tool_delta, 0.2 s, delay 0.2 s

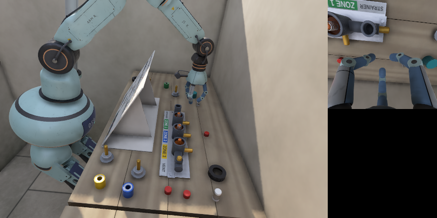R 175 435 802, 0 100 -1, 46 1 89, 38, tips 0 -27 146, 23 14 146, -24 14 147. Base. Camera 521, 4 53 85, 100 -8 0

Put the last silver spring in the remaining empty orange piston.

R492585530499500500499t500499500i500500500m500500499
